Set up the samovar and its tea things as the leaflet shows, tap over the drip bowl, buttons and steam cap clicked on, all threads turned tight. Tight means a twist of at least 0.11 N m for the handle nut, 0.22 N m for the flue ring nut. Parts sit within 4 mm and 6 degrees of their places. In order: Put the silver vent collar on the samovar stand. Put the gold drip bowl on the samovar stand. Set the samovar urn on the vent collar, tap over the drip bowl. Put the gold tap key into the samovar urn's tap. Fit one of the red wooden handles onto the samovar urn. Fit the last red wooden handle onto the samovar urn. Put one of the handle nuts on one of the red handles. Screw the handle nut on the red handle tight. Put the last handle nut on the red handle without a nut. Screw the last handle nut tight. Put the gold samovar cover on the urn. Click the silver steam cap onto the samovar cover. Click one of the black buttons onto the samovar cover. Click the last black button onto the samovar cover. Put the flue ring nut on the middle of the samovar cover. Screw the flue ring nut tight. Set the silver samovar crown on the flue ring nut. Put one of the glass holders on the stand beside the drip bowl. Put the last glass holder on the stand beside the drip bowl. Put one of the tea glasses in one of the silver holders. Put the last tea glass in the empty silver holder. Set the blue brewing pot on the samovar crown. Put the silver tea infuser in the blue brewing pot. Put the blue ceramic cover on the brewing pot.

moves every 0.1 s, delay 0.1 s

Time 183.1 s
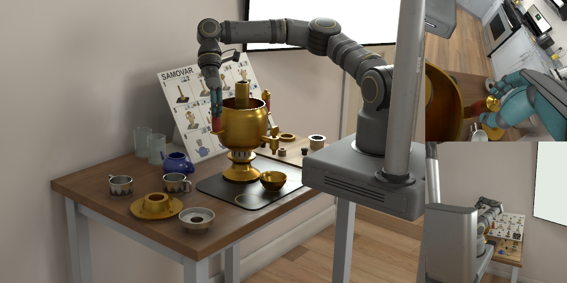C521 R502626644500600499505499400034t513516604i520562605m506562605e575582670

Rt500509500i500492500m500492500
Rt500508500m500493500
Rt500505499i499498499m500498499
Rt500499500i499499500m500498500
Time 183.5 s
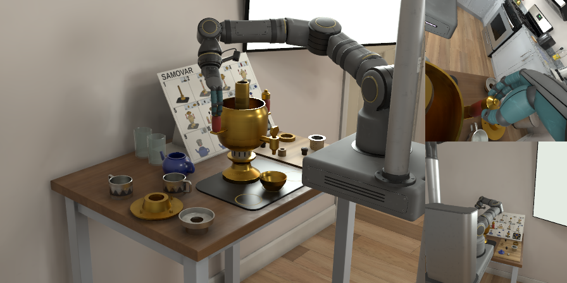C521 R502626644500600500505500400021t513522605i521556605m506556605e576582670

Ri500496500m500495500
Ri500497501m500496501
Ri500496500m500501500
Rt500506499i499499499m499498499
Rt501513497i499497498m499495497
R500500501500503500500i499496498
R500499500500520500500t501508498m500496498
